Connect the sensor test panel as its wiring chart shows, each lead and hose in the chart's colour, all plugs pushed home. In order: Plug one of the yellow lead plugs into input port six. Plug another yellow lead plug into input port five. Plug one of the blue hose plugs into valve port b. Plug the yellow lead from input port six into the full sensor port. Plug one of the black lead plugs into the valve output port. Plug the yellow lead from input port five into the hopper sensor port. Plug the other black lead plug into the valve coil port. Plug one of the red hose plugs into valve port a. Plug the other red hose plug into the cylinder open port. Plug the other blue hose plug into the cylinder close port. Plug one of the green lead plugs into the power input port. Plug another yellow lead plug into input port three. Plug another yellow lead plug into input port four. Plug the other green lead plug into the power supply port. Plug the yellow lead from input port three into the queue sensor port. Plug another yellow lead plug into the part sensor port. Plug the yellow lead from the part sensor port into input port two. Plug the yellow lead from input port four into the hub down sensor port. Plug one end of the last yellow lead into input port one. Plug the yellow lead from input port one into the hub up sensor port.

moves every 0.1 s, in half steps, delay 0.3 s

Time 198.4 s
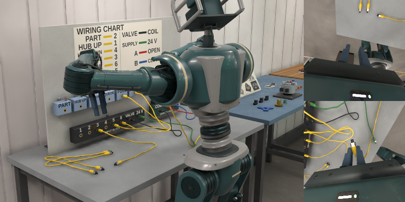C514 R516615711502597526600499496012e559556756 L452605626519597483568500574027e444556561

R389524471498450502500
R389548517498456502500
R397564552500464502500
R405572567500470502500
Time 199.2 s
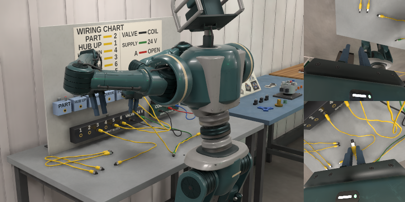C514 R473628709487597521583500555012e538565744 L452605627519597483568500574027e444556561

R424572565502476502500
R437572557502480502500
R461566538502488502500
R483556520
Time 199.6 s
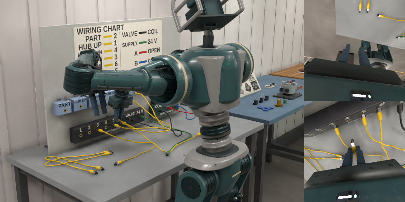C514 R456643723483597518571500570012e533574739 L452605627519597483567500574027e444556561

R497534510
R503514506500500500500
hold
hold
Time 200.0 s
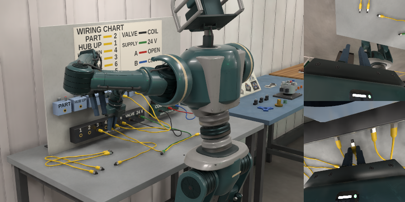C514 R450654728481597517568500574012e530581735 L452605627519597483567500574027e444556561

hold
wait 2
R495500511
R491500521
R492500519500498500500
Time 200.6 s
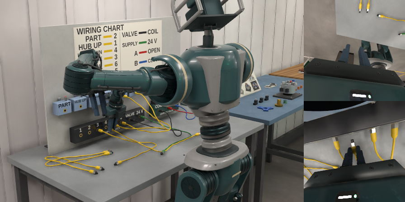C514 R451655728481597517567500574012e530581735 L452605626519597483567500574027e444556561

R493500511
R491500507
R491500507
hold
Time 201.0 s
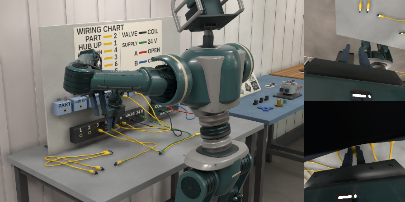C514 R449655732481597517567500574013e530581734 L452605627519597483567500574027e444556561

hold
hold
hold
R493502507
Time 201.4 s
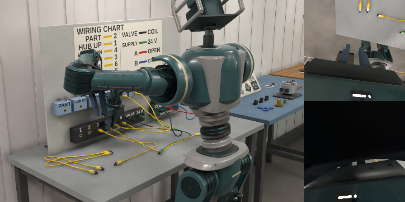C514 R448655732482597517567500574012e529582734 L452605626519597483568500574027e444556561

R491502509
hold
hold
R491502507
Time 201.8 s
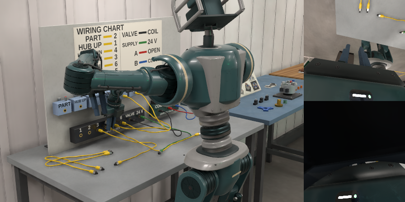C514 R448655733482597516567500574012e529582733 L452605626519597483567500574027e444556561

R491502509
R489502511
R486502512502500502500
R486502512
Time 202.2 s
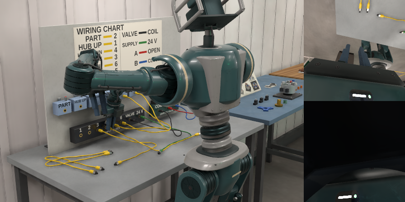C514 R448654733482597516567500574012e529582733 L452605626519597483567500574027e444556561

hold
hold
R491502509
hold
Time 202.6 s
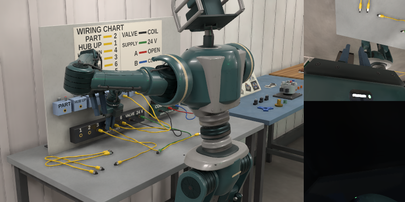C514 R447654733482597516567500574012e528582732 L452605626519597483567500574027e444556561

R496502503
R502502498
R504502497
hold
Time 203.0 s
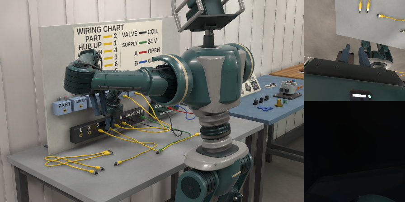C514 R447655733482597517567500574012e528582732 L452605626519597483567500574027e444556561

hold
R504502497498500498511
hold
R502500500500500500500
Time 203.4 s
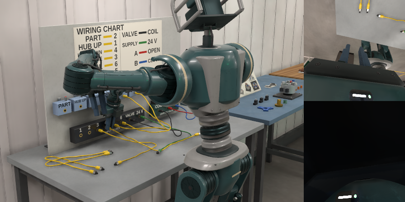C514 R447655734481597517567500574012e529582733 L452605627519597483567500574027e444556561

R500500500
R502496498
R512478487500504500500
R525456477500512500504
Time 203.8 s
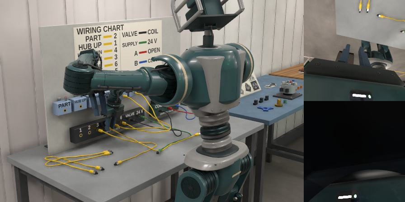C514 R448655733481597517567500574023e529582733 L452605626519597483567500574027e444556561

R535438460500538500500
R540432448500566500500
R535438444500582500500
R529452447500588498500
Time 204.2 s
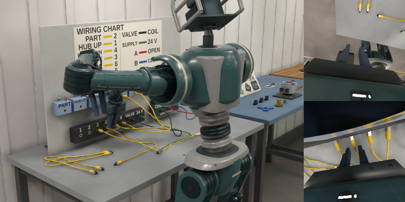C514 R452647728483597519575500566027e531577737 L452605627519597483567500574027e444556561

R524462452498590498500
R521466456498588500500
R521468456500588500500
R523470456502588500500
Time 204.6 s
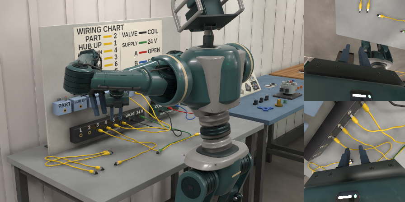C514 R459636717498597525600500510027e527571733 L452605626519597483567500574027e444556561

R525474459500588500500
R527478461500588500500
R529484463500588498500
R530488465500588500500
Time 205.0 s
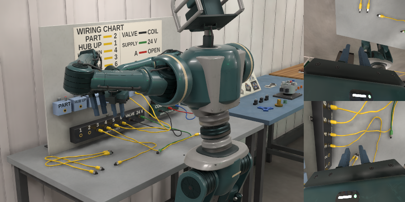C514 R463629708513597522586500449027e523570728 L452605626519597483567500574027e444556561

R534492470500588500500
R538498472500588500500
R539504476500588500500
R541508481500590500500
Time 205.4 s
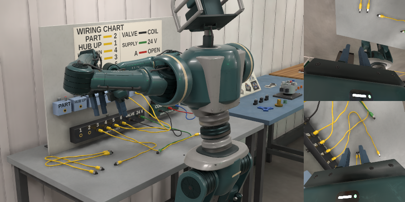C514 R470626701523597510538500408027e523571728 L452605626519597483567500574027e444556561

R544512485498588498500
R546516487498588498500
R549522492500588500500
R551526494500588500500
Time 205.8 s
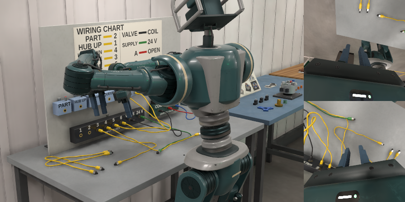C514 R478628696525597494475500403027e530575735 L452605626519597483567500574027e444556561

R553530498498588498500
R554532502498588498500
R556536505500588498500e577520546
R556536505500588500500
